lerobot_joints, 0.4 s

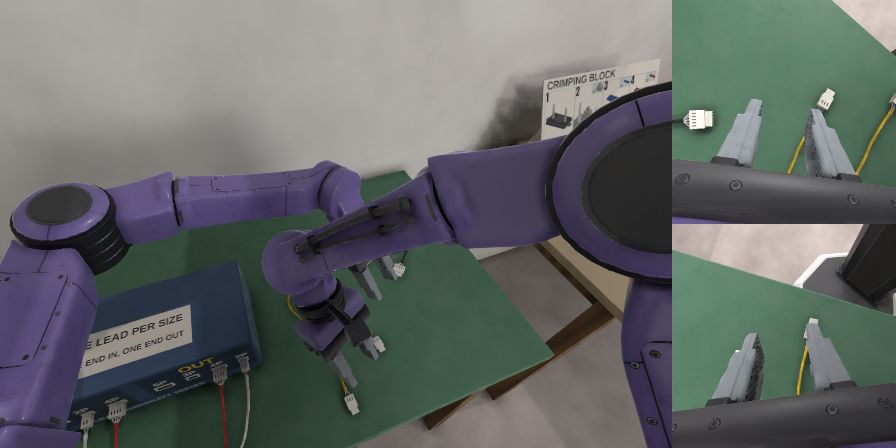R joints 137 -13 48 103 1 -88 40, 300 -15 98, -31 -42 -85, -79 61 -2, 42. L joints 95 22 78 89 104 75 -89, 448 -54 98, -29 -46 -84, -83 56 -2, 42. Torso joints 677. Base. Camera 129 6 611, 67 5 -74, 8 -100 0
{"right_j1.pos": 137.5, "right_j2.pos": -13.4, "right_j3.pos": 48.2, "right_j4.pos": 103.4, "right_j5.pos": 0.7, "right_j6.pos": -87.6, "right_j7.pos": 40.2, "right_grip.pos": 45, "left_j1.pos": 95.1, "left_j2.pos": 22.3, "left_j3.pos": 77.7, "left_j4.pos": 89.3, "left_j5.pos": 104.1, "left_j6.pos": 75.1, "left_j7.pos": -89.0, "left_grip.pos": 45, "t1.pos": 676.9, "forward.pos": 0.0, "left.pos": 0.0, "turn_left.pos": 0.0}

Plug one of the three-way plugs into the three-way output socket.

{"right_j1.pos": 132.2, "right_j2.pos": -12.2, "right_j3.pos": 46.1, "right_j4.pos": 105.4, "right_j5.pos": 1.3, "right_j6.pos": -77.5, "right_j7.pos": 50.7, "right_grip.pos": 45, "left_j1.pos": 92.2, "left_j2.pos": 12.3, "left_j3.pos": 75.4, "left_j4.pos": 82.9, "left_j5.pos": 103.5, "left_j6.pos": 81.5, "left_j7.pos": -105.7, "left_grip.pos": 45, "t1.pos": 677.2, "forward.pos": 0.0, "left.pos": 0.0, "turn_left.pos": 0.0}
